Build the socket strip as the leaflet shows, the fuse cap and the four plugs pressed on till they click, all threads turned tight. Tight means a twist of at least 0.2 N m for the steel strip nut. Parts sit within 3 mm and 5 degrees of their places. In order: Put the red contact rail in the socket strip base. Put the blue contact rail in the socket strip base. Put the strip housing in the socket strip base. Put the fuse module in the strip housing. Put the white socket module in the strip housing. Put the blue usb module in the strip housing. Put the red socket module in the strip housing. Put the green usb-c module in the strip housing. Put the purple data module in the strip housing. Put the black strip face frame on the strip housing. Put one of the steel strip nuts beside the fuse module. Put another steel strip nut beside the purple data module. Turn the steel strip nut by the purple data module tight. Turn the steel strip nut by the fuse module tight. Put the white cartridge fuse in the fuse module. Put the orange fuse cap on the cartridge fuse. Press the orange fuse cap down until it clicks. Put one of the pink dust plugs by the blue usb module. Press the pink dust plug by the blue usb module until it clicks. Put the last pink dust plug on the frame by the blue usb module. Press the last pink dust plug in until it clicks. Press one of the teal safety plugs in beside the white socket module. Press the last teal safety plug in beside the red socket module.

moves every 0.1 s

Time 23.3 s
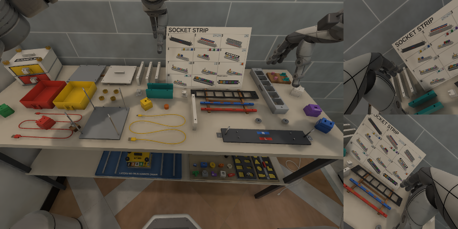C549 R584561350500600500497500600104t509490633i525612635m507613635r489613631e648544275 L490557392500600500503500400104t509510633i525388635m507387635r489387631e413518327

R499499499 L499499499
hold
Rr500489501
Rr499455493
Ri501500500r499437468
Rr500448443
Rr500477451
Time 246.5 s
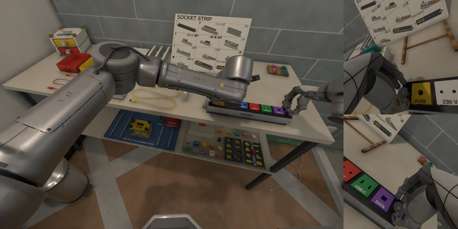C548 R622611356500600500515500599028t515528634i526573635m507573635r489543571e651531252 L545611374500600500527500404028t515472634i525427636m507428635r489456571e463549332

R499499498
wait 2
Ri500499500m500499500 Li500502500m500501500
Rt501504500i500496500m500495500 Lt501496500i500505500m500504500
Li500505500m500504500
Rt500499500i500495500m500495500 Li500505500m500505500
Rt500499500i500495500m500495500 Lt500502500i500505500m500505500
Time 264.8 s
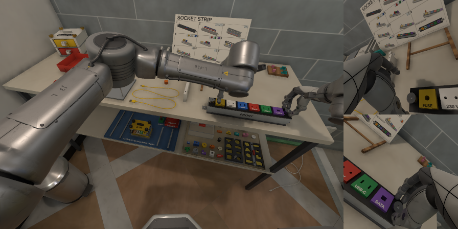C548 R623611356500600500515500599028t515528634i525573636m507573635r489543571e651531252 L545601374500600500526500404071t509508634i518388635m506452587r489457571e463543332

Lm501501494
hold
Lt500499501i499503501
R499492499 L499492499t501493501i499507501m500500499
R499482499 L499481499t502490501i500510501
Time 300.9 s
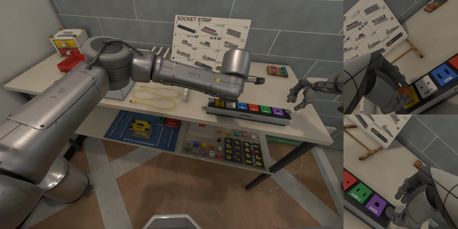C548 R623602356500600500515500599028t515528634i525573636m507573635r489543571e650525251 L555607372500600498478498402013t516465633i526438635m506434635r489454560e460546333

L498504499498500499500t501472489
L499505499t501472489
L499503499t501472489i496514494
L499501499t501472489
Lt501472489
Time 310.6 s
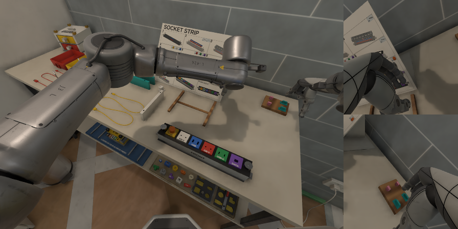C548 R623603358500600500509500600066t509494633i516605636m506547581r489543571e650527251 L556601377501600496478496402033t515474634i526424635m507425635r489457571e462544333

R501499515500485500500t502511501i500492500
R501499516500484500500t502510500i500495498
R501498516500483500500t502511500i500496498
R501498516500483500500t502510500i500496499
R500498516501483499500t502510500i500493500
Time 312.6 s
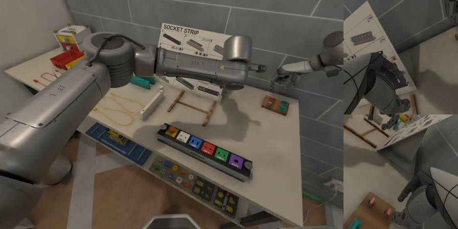C549 R626611389500600500417500556014t515530634i516572636m507547580r489543571e639558291 L556601377501600496478496402033t515474634i526424635m507425635r489457571e462544333

hold
hold
hold
R499506498
R499514498499500500500e496505504
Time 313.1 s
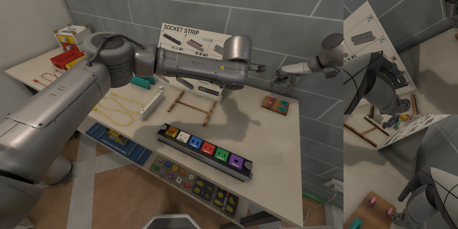C549 R626613389500600500417500556015t515529634i516572636m507547580r489543571e639559291 L556601377501600496478496402033t515474634i526424635m507425635r489457571e462544333

R499518499
R499517499 L499499499
R499515498
R499511498
R499506499
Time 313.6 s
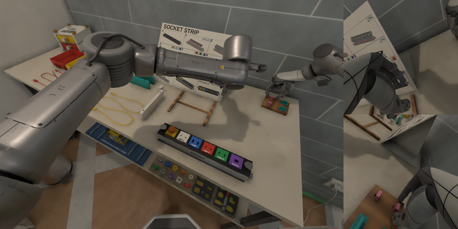C549 R626621389500600499417500556015t515529634i516572636m507547580r489543571e638562291 L556601377501600496478496402033t515474634i526424635m507425635r489457571e462543332

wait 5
R499498498
hold
hold
R498498499
hold
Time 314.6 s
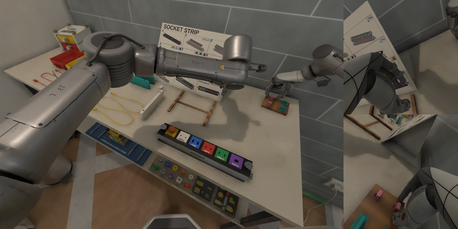C549 R626622389500600499417501556015t515529634i516572636m507547580r489543571e638562291 L556601377501600496478496402033t515474634i526424635m507425635r489457571e462543332

Rt500501500i500498500
Rt501504500i501494500
hold
Rt500504501i500494500
Rt500503501i500494500
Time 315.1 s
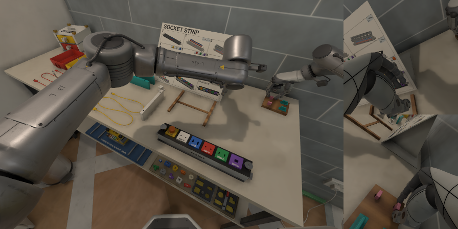C549 R625621389500600499417501556008t516532634i517566636m507547580r489543571e638562291 L556601377501600496478496402033t515474634i526424635m507425635r489457571e462543332

Rt500504500i500494500
Rt501506500i500498500
Rt501506498i501494498
Rt501514495i502485494m500500497r500500497
Rt502521492i504477490
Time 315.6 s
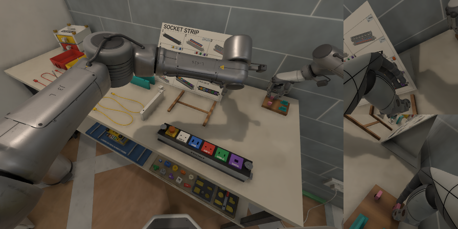C549 R625621389500600499417501556004t516535634i517562636m507547579r489544570e638562291 L556601377501600496478496402033t515474634i526424635m507425635r489457571e462543332

R499497499t502524491i504477490m500500496r500500497
R499490499t502523492m500500497r500500497
R499482498t502523492m500500497r500500497
R499473498t502522492i496478490m500500497r500500497
R499466498t503522492m500500497r500501497
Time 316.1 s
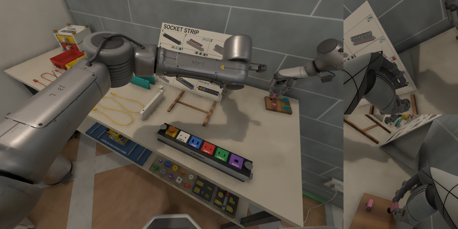C549 R625615389500600499417500556002t516537634i526561636m507547574r490544565e639559291 L556601377501600496478496403033t515474634i526424635m507425635r489457571e462543332

R499463498
R499465499m500500497r500501497
R499472499
R499481499i502478490m500500497r500501498
R499490499
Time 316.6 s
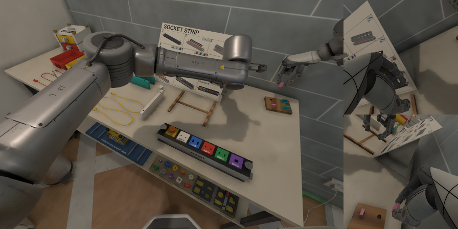C549 R625599389500600500417500556003t516536634i520562636m507548569r489545561e640553291 L556601377501600496478496402033t515474634i526424635m507425635r489457571e462543333

Rm500501498r499502499
hold
hold
Rt506523492i499477490
Rt506523492 B499500499
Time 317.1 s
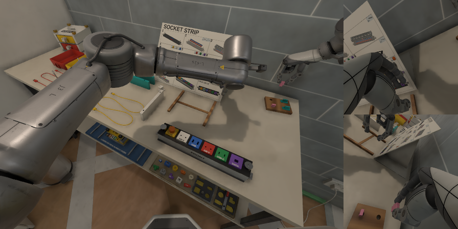C549 R625598389500600499417501556003t516536634i521562636m507549568r489547560e640553291 L556601377501600496478496402033t515474634i526424635m507425635r489457571e462543332

Rt507523492i500478490 B494502494
R499498498t507523491 B484504484
Rt507523492e498497503 B473508472
Rt507523492i504479491 B463511461
Rt507523492 B454514451
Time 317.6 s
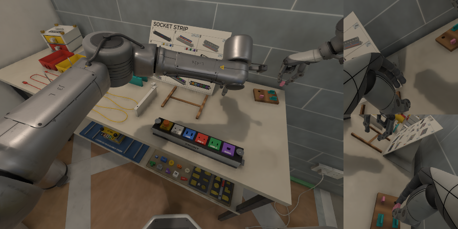C549 R625599388500600499417501556003t516536634i518562636m507548567r488547560e640551289 L556601376501600496478496403033t515474634i526424635m507425635r489457571e461543331

Rt507523492i503478491 B447516444
Rt507522492i503477490 B443518439
Rt507522492i504478491 B440519436
Rt507523492 B439520435
Rt507522491i503478490 B441519437
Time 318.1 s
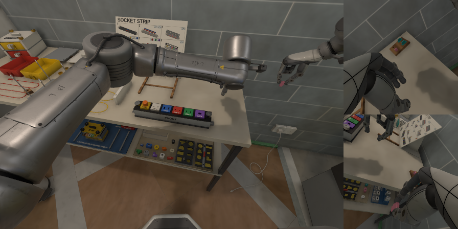C549 R625599389500600499417500556002t516537634i527561636m507548567r488547560e639551291 L556601377501600496478496402033t515474634i526424635m507425635r489457571e461543332

Rt507522492i495475488 B444518440
Rt508521492i493475487 B450516446
Rt509521492i495475488 B457513454
Rt510523491i502478490 B466510463
Rt510524491i504480491 B476506474
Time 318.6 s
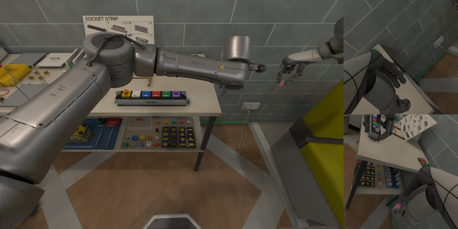C548 R625598390500600500417500556003t516536634i517562635m507548567r488547560e639552293 L556601378501600496478496402033t515474634i526424635m507425635r489457571e462544334

Rt510523491 B488503486
Rt509523492i503478491
Rt509522492i501477490
Rt509522492
Rt510521492i501475489
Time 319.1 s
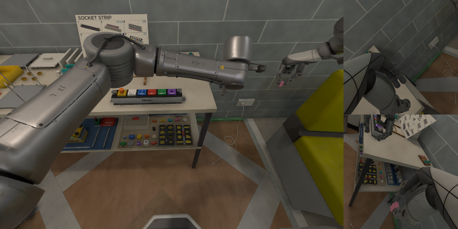C549 R625599389500600499417501556001t516538634i527562636m507548567r488547560e639552291 L556601377501600496478496402033t515474634i526424635m507425635r489457571e462544332

Rt510520492i491475487
Rt511520492i494474487
Rt511522492i502478491
Rt512523492
Rt512523492i504479492
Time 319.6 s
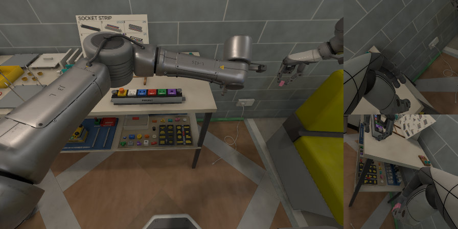C549 R625599389500600499417501556003t516537634i517563636m507548567r488547560e640551291 L556601377501600496478496402033t515474634i526424635m507425635r489457571e462543332

Rt511522492i504478491
R493498498500501500500t511521492 L493498498
R482499498500503500500t511521492 L482497497
R468499499500505500500t511521492 L469495497
R455498500501507500500t511521492 L456493496500501500500
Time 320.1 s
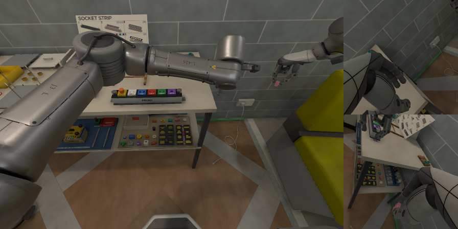C549 R618599389500600499420501560002t516537634i517563636m507548567r488547560e640551289 L549600377501600496478497402033t515474634i526424635m507425635r489457571e454543334

R448498500501508500500t511520492 L448493495e450496504
R446498499500508500500t511520492 L446492495500501500500e449494501
R446499499500509501500t511520492 L446492495e450495498
R446500499501509501500t511520493 L446493495500501501500e450495494
R445499499501509501500t510520493i504476490e491507514 L446493495e449495491
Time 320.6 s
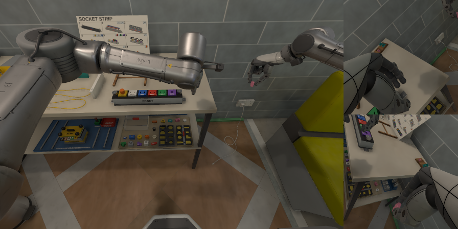C548 R590599389500600500430500572002t516537633i517563636m507548567r488547560e640552291 L521596374501600498476498403033t515474634i526424635m507425635r489457571e425540334

R446499499500509500500t510520493 L446493495499501500500e449495488
R446497500501509500500t511520493i501474488 L446491496500501500500
R446500499500509501500t511520493i493474487 L445493495500501501500
R446499500500509501500t511520492i495474487 L446493495
R446499500501509500500t511522492i503478490 L447493495e454492476
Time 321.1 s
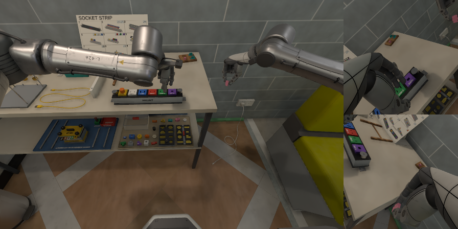C549 R560599390500600499444501583003t516536634i518562636m507548567r488547560e632556302 L491593372501600498475498403033t515474634i526424635m507425635r489457571e397538324

R446498500501509500500t511523492 L446493496500501500500
R445499499500508501500t511523492i502478490 L446492495
R445499499500508501500t511522492i500476489 L446492495500501500500
R446500499501509500500t511522492i501477490 L446493495500501501500
R447499500501509500500t511522492i504479492 L447492495e465490464
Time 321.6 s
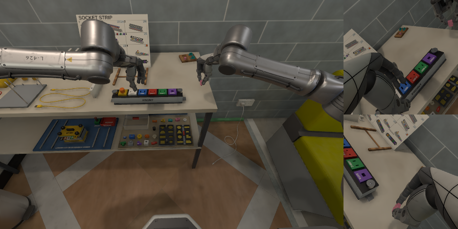C549 R531598390499600500459500591003t516536634i517562635m507548567r488547560e615563318 L462589370500600499473499404033t515474634i526424635m507425635r489457571e374534306

R447499500500509500500t511522492i504479491 L448492495500501500500e469489463
R447499499500509500500t511522492i504478491 L448493495e472490462
R446499499501508500500t511521492i503477490 L447493495500501500500
R447499499501508500500t511522492e449501521 L447492495
R448499499501509500500t511522492i504478491e448499518 L448492496500501501500
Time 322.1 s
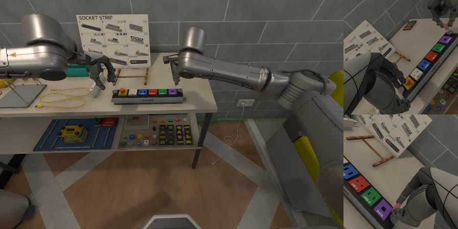C549 R501598390499600500474500597003t516537634i517563636m507548567r488547560e589566331 L433585368501600499471499404033t515474634i526424635m507425635r489457571e358528284

R448499500501509500500t511522492e445500515 L448492496
R448499500500509500500t511522492e442498512 L448492495
R448499499500509500500t511522492 L449492495500501500500
R448499499501509501500t511522492 L449493495
R455504499501507501500t511522492 L449493495
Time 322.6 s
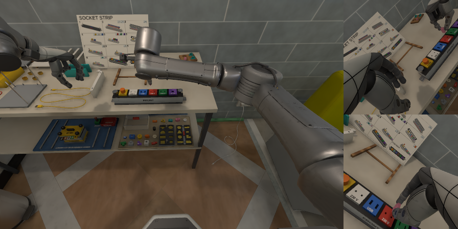C549 R474599391500600500490500600003t516537634i517563636m507548567r488547560e558565337 L407582366501600499469500405033t515474634i526424635m507425635r489457571e352524265

R466513500501505500500t511521492 L450492495501501501500
R480519500501504500500t511521492 L459492496
R493520499t511521492 L471494497
R501515500501500501500t511521492i504477490e499508498 L484496498
R503507500t511521492e501502500 L495498499
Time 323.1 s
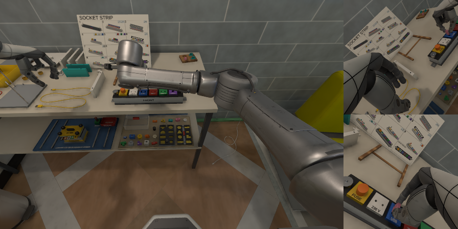C548 R461607391500600501498499600003t516537634i518563636m507548567r488547560e547568336 L384579364500600500468500405033t515474634i526424635m507425635r489457571e350522256

R502501499t511521492
Rt511521492
Rt511521493
Rt511521493
Rt511521493
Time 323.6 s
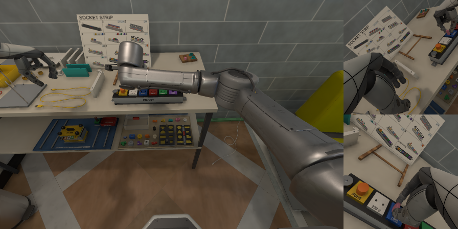C548 R461608391499600501498499600003t516536634i519562636m507548567r488547560e547568336 L383579364500600500469500405033t515474634i526424635m507425635r489457571e350522256

R503499499t511522492i503477490 L503499499
R504500499t511522492 L504499498
Rt511522492i504478491
Rt511522492
Rt511522492
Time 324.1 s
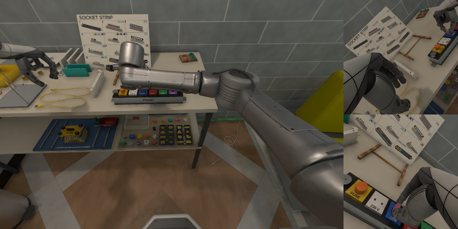C548 R462608391499600501498499600003t516536634i517562636m507548567r488547560e548568336 L384579364500600500468500405033t515474634i526424635m507425635r489457571e350522256

Rt511522492
Rt511522492
R501500499t511522492
R501501499t511522492i504477490
R501501499t511521492
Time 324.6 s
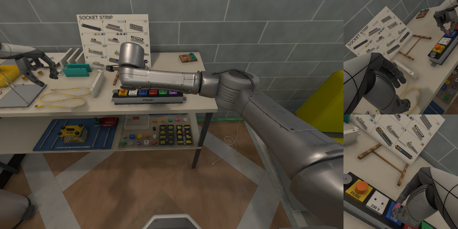C548 R462609391499600501498499600003t516536634i518562636m507548567r488547560e548569336 L384579364500600500468500405033t515474634i526424635m507425635r489457571e350522256

R501501499t511521492
R501501499t511521492
R501501498t511521493
R501502499499500500500t511521493
R501503499t511521493
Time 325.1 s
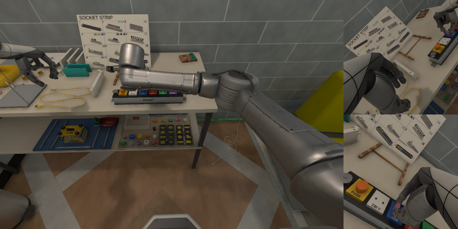C548 R462609391499600500498500600003t516537634i519562636m507548567r488547560e548569336 L384579364500600500468500405033t515474634i526424635m507425635r489457571e350522256

R501503499500500500500t511521492
Rt511522492
Rt511521492 L501499500
Rt511521492
Rt511521492
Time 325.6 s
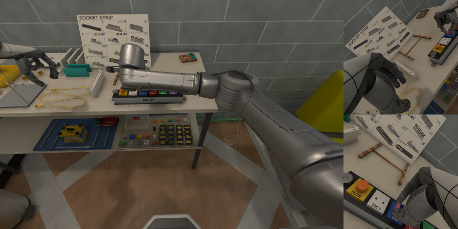C548 R462610391499600501497499600003t516537634i519562636m507548567r488547560e548569336 L384579364500600500469500405033t515474634i526424635m507425635r489457571e350522256

Rt511521493
R502503499t511521493
R502504498t511521493
R502505498t511521493
R502506498t511521492
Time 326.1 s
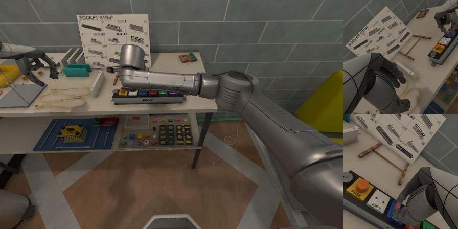C548 R462610391499600501498499600003t516536634i519562636m507548567r488547560e548570336 L384579364500600500468500405033t515474634i526424635m507425635r489457571e350522256

R502507498t511521492
Rt511521493
Rt511521493
Rt511521493
Rt511521493
R501504499t511521493
R501503499t511521493
R501501499t511521493
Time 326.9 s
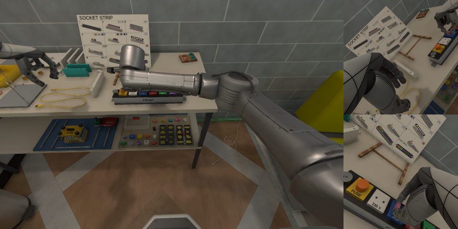C548 R462610391499600501498499600003t516537634i519562636m507548567r488547560e548570336 L384579365500600500469500405033t515474634i526424635m507425635r489457571e350522256

R501500499t511521493
R501499499t511521493
R501498498t511521493i503477490
Rt511521493
Rt511522492
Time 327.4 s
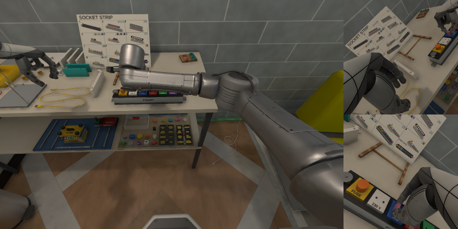C549 R462610391499600500498500600003t516536634i517562635m507548567r488547560e548570335 L384579364500600500468500405033t515474634i526424635m507425635r489457571e350522256

Rt511522492
Rt511522492
Rt511522493i504478491
Rt506511497i502489496
Rt500500499i500499500
Rt500499500i500501500
hold
Rt500499500
Ri500501500
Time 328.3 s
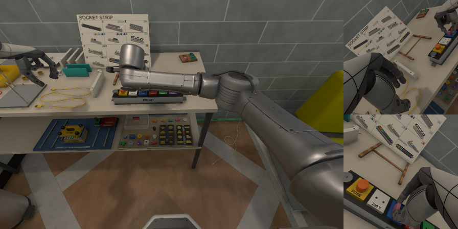C548 R462610391499600500498500600007t516534634i517564636m507549567r488547560e548570336 L384579364500600500469500405033t515474634i526424635m507425635r489457571e350522256

Rt499496500i499505500m500500501
Ri499507499m500500502r500498505
Ri499505500m500499508r500499505
Rt500501500m500499505r500499506
Rt500501500m500499507r501499505
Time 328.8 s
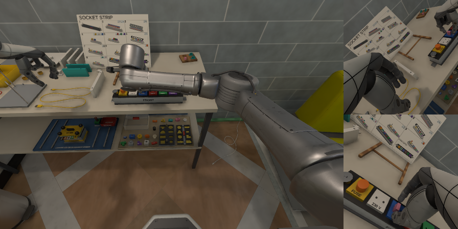C548 R462610391499600500498500600013t515530634i516571636m507547574r489546566e548570336 L384579364500600500468500405033t515474634i526424635m507425635r489457571e350522256

Ri500499500m500500506r501499505
Rr500498504
Rr500499502
R501496499m499500501
R501492499
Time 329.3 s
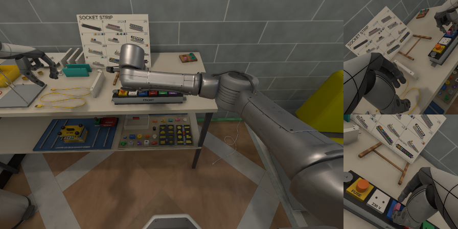C549 R462609391499600500498500600012t515531634i516571636m507547579r489543571e548569336 L384579364500600500468500405033t515474634i526424635m507425635r489457571e350522256

R501489499
R501489499
R501492499
hold
hold
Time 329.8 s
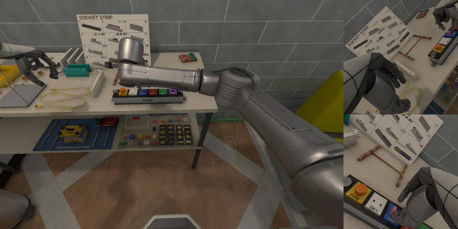C548 R462605391499600500498500600012t515531634i516570636m506547580r489543571e548567336 L384579364500600500469500405033t515474634i526424635m507425635r489457571e350522256

hold
Rt500503500i500495500
Rt501505500i501494500
Ri501493500
Rt501504500i501493500
Rt500504500i500494500
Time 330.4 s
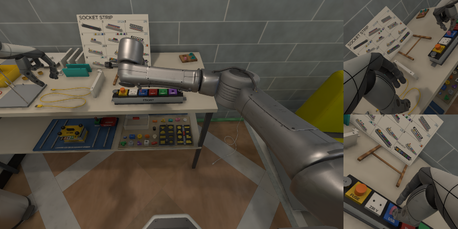C548 R462605391499600500498500600002t516537634i517562636m506547580r489543571e548567336 L384579364500600500468500405033t515474634i526424635m507425635r489457571e350522256

Rt501504500i501493499
Rt501504500i501494499
Rt501504500
R502500499t501504500
R502501499t501504500i500499500
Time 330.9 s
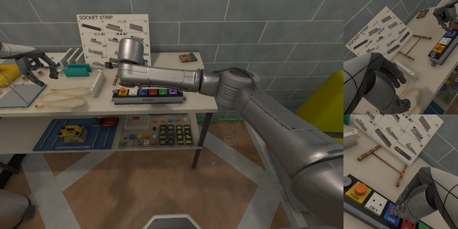C548 R462606391499600500498500600000t517542635i518556636m506547580r489543571e548567336 L384579364500600500468500405033t515474634i526424635m507425635r489457571e350522256

R502501499t501505500
Rt500504499i500495499
Rt501505498i501494498m500500497r500500497
hold
Rt500504499i500498499m501500497r500500497
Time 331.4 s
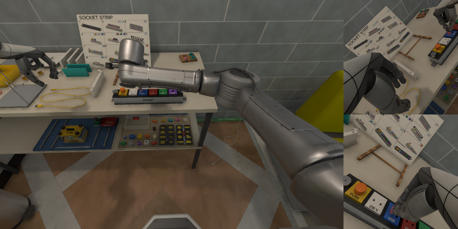C548 R462606391499600500498500600000t517541635i518553635m507547577r489544568e548568336 L384579364500600500468500405033t515474634i526424635m507425635r489457571e350522256

Rt501505499m501500500r500501500
R501500499t501505499i500501500m500500501r500500501
R501501500t501504499m500500502r500500502
R501502500i500502501
R501503499m500500502r500500502
R502503499
